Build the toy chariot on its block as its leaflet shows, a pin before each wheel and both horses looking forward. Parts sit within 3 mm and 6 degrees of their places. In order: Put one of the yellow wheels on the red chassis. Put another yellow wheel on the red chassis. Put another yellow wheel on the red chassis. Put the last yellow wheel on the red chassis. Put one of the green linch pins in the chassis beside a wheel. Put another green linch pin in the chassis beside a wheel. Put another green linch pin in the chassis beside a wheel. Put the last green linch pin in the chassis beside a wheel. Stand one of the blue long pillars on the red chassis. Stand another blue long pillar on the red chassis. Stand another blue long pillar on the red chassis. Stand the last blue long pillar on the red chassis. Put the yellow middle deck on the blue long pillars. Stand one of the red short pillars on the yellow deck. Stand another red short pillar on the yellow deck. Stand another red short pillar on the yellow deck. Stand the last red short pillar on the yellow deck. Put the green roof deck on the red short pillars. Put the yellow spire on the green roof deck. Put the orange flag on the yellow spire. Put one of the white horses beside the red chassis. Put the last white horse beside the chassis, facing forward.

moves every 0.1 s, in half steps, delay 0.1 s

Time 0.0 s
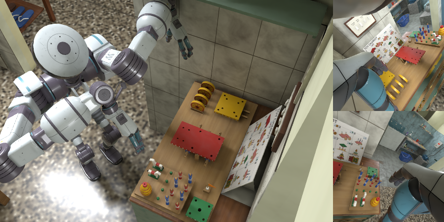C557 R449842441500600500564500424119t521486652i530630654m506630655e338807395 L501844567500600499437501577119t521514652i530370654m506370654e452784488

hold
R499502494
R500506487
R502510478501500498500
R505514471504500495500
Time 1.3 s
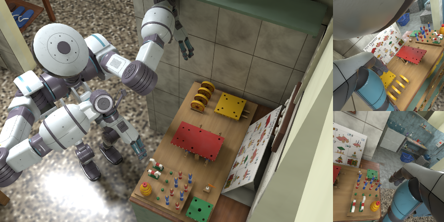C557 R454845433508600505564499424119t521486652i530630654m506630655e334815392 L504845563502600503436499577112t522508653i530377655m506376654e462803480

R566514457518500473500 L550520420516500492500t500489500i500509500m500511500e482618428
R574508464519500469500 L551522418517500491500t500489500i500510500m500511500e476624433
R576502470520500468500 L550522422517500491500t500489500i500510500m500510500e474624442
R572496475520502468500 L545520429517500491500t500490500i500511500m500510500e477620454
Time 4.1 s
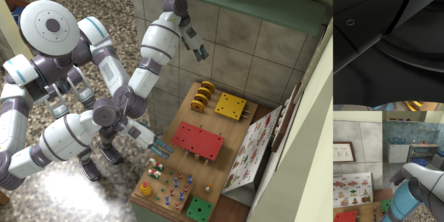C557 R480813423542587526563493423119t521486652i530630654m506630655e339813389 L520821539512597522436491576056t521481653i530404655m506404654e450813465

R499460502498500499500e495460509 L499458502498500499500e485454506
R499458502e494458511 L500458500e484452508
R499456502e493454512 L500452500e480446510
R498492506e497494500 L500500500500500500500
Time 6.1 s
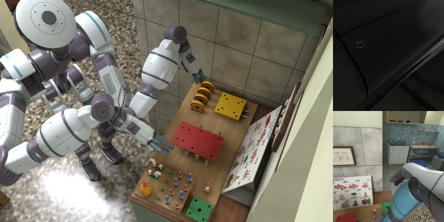C557 R480807424542587526563492423119t521486652i530630654m506630654e339806391 L519859533511597521435491576056t521481653i530404655m506404654e443857467

Le496514502
L501502498
hold
L500502500
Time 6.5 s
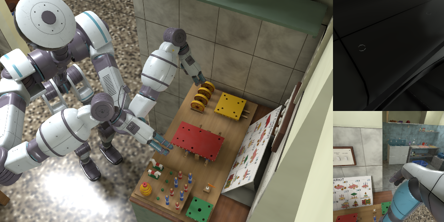C557 R480807424542587526563492423119t521486652i530630654m506630654e339806391 L519861532511597521435491576056t521481653i530404655m506404654e443859468

hold
hold
R499492502 L500492500e495480494
R498474503e505492504 L499476502498500499500e484440488
R496450505498500499500e505478509 L499456502e474410488
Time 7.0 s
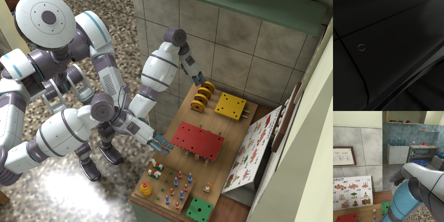C557 R480807424542587526563492423119t521486652i530630654m506630654e339805391 L519860532511597521435491576056t521481653i530404655m506404654e443858467

R495436506e502462514 L499440502498500499500e477416500
R495430506498500499500e499452517 L499434502500500497500e485440513
R498438503498500499500e497454518 L499440502e485460519
R500450500e492456519 L500452500e484468521
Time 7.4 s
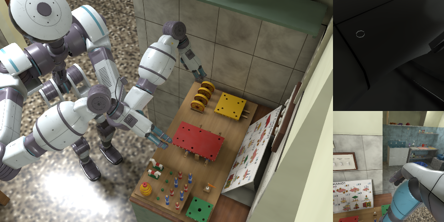C557 R479794425543587525563491423119t521486652i530630654m506630654e339798394 L519849533512597520435493576056t521481653i530404655m506404654e439842467

R501462498e491458521 L500460500e482470524
R501468498e490460523 L500464500e479474527
R502476497e490464525 L500472500e472478529
R505496494502500501500e490476525 L501490498502500501500e465486529
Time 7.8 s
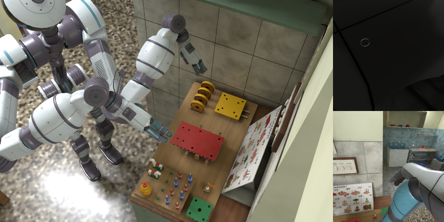C557 R479785425543587525563490423119t521486652i530630654m506630654e338789398 L519839533512597520435493576056t521481653i530404655m506404654e435835472

R506516492503500502500e496498515 L501508498503500502500e477500517
Re500508503
R502514494
hold
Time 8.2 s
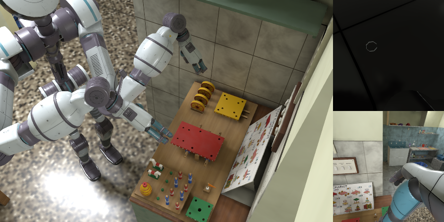C557 R480787424542587526563493423119t521486652i530630654m506630654e337788401 L519840533511597522435490576056t521481653i530404655m506404654e430835476

hold
L519486505510496490500e505542516
L540476503522492479500e513586535
L555470504530490470500e517618553
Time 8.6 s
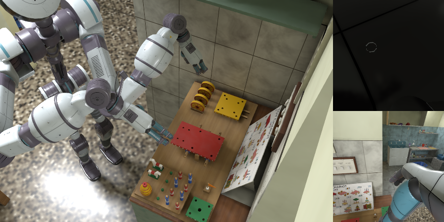C557 R480786424542587526563492423119t521486652i530630654m506630654e337787401 L521838533513596524434491575056t521481653i530404655m506404654e431837476

L556468506538492464500e522630570
L547460511545494461500e529642593
L532460517551494461500e541652620
L516460522553496460500e550650648
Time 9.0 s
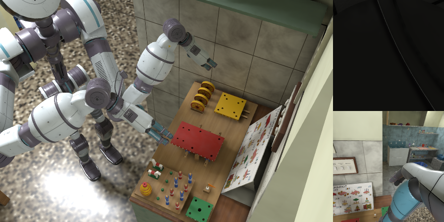C557 R480786423542587526563492423119t521486652i530630654m506630654e337787401 L532831535531582549427487568056t521481653i530404655m506404654e436862490

L501468521554500463500e556638670
L488476516553502468500e556618680
L474486510553502470500e530594657
L458502505554502473500e490582627
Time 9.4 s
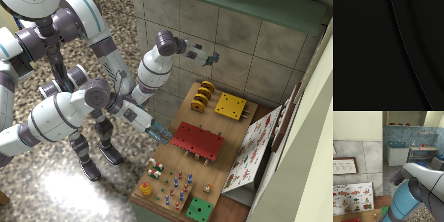C557 R480785424542587526563492423119t521486652i530630654m506630654e337787401 L533822541548543576422481560056t521481653i530404655m506404654e447894529

L443514499551502476500e463576610
L435530495546502483500e451570606
L435546493541502489500e464560621
L436564494535502494500e471550629
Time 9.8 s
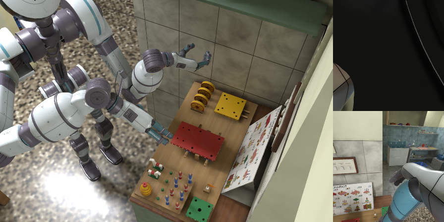C557 R480786423542587526563492423119t521486652i530630654m506630654e337787401 L522825541554508584420473554056t521481653i530404655m506404654e439908552

L438580495530502498500e458544617
L436598494524500501500e429542595
L433610491521498506500e414540582
L436614491515498509500e412532571
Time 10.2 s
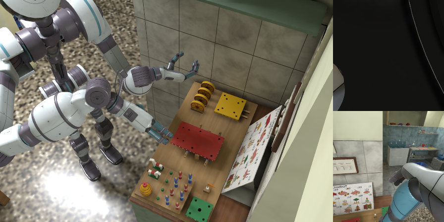C557 R480786424542587526563492423119t521486652i530630654m506630654e337787401 L511839539555492583420465549056t521481653i530404655m506404654e431915569

L442614493510498510500e415524561
L450616496506496512500e418518553
L454614497503496512500e424512545
L458608498500496513500e431508537
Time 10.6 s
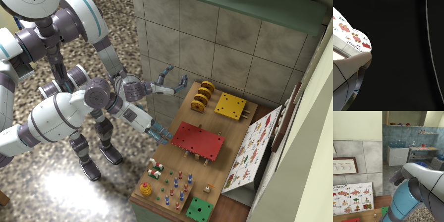C557 R480786424542587526563492423119t521486652i530630654m506630654e336787401 L498865538555488583423455544056t521481653i530404655m506404654e410920585

L458606498499498514500e433508531
L460606499498498516500e435504528
L458608498496496515500e436502524
R500496500 L458614498495496516500e436498521
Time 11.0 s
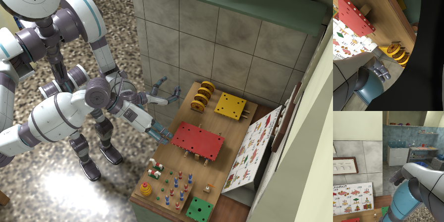C557 R480786424542587526563492423119t521486652i530630654m506630654e337787401 L489887538554494584427448543056t521481653i530404655m506404654e397921592

L457620500494496518500e435498518
L458614498491496518500e442498513
L460606497491496518500e461498515
L456616494490494520500e488496526
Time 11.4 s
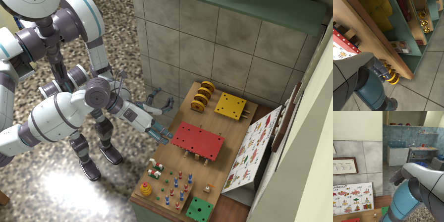C557 R480786424542587526563492423119t521486652i530630654m506630654e337787401 L480911538551503586431441543056t521481653i530404655m506404654e385921595

L452628496488494521500e483496522
L452628496488494521500e496496525
L451620495488494521500e494498518
L456612491487492520500e487498507
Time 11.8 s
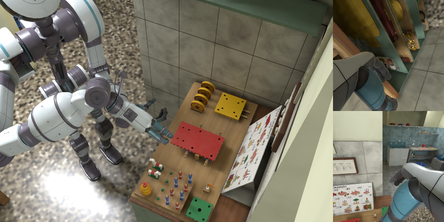C557 R480786424542587526563492423119t521486652i530630654m506630654e337788401 L471934537547514587437436544056t522481653i530404655m506404654e384921599

L453612492486492522500e480498502
L456600491487494520500e492498507
L463582492487494517500e498498506
L472564494489496514500e496498502
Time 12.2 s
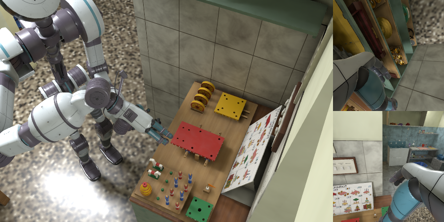C557 R480786423542587526563492423119t521486652i530630654m506630654e337787401 L461959535539528588445431546056t522481653i530404655m506404654e382920601

L478548496491496511500e504500505
L488526496e511500506
hold
hold
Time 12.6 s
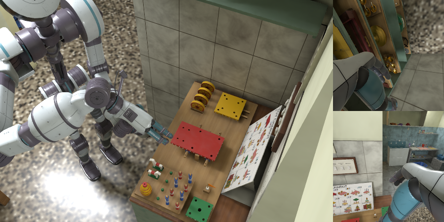C557 R480786424542587526563492423119t521486652i530630654m506630654e337787401 L457967534535533588447430548056t522481653i530404655m506404654e383920601

hold
hold
hold
R502498504e496482502
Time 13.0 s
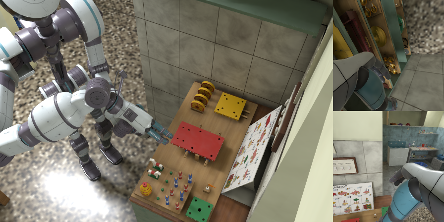C557 R480786424542587526563492423119t521486652i530630654m506630654e337787401 L457967534535534587448430548056t522481653i530404655m506404654e383920601

Re488460503
R502496504e481444505
R500498500e478444506 L499500502
Re479448507
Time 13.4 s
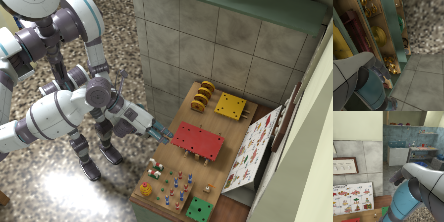C557 R480786424542587526563492423119t521486652i530630654m506630654e334781401 L457967534535534587448430548056t522481653i530404655m506404654e383920601

R498498496e482460507
R498498496e488478503
Re494492501
hold
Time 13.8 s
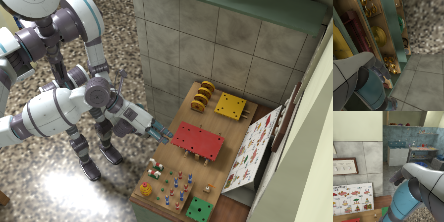C557 R480785424542587526563492423119t521486652i530630654m506630654e331772403 L457967535535534587448430548056t522481653i530404655m506404654e383920601

hold
hold
R500502500
hold
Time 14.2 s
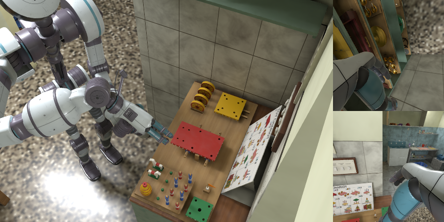C557 R480785424542587526563492423119t521486652i530630654m506630654e331772403 L457967534535534587448430548056t522481653i530404655m506404654e383920601

R498502499
hold
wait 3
R502502501501500498500
R504504505504500498500
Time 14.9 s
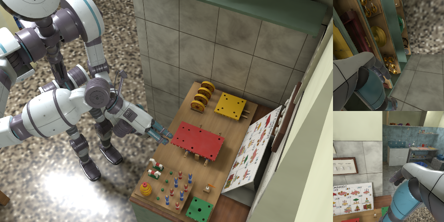C557 R480785424542587526563492423119t521486652i530630654m506630654e331773402 L457967534535534587448430548056t522481653i530404655m506404654e383920601

R505506509508502496500
R509508512514504495500e501506498
R511510516518504493500e500508497
R511512519521504493500e500512497
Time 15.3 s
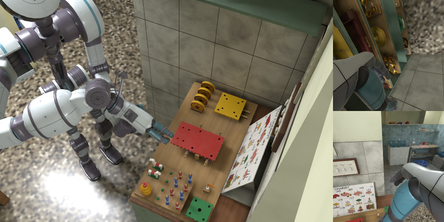C557 R481787426545584531562496421119t521486652i530630654m506630654e331774402 L457967534535534587448430548056t522481653i530404655m506404654e383920601

R513514523525504491500e500518497
R515516527530506490500e501520496
R516520528536508490500e501524496
R517522531539508489500e501528493
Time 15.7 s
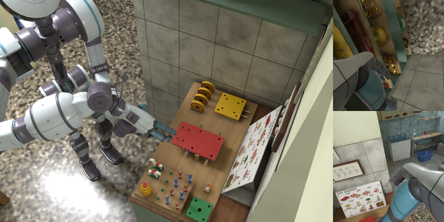C557 R484789431551574544559507420119t521486652i530630654m506630654e331778401 L457967534535534587448430548056t522481653i530404655m506404654e383920601

R517514533541510489500e499526494
R516518535547510491500e501532496
R517516536551512489500e499534494
R516514535556512490500e498534496
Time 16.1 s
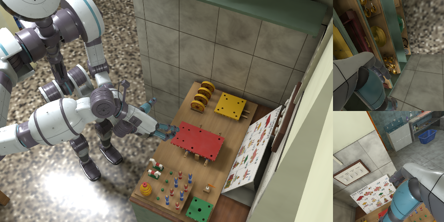C557 R488792438558557559555526421119t521486652i530630654m506630654e331783400 L457967535535534587448430548056t522481653i530404655m506404654e383920601

R514522534560514491500e499542494
R513516533565514492500e496542495
R511516531568514494500e498542496
R511518529571514497500e498544496
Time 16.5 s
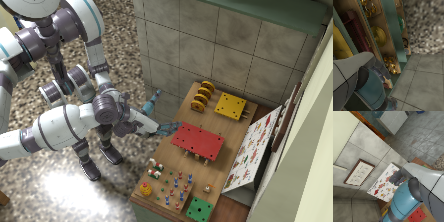C557 R491794446568521571550558435119t521486652i530630654m506630654e331792399 L457967534535534587448430548056t522481653i530404655m506404654e383920601

R509514527575516498500e498546496
R507516523578516500500e497548498
R505518519582514502500e496550499
R502516514583514504500e493548499
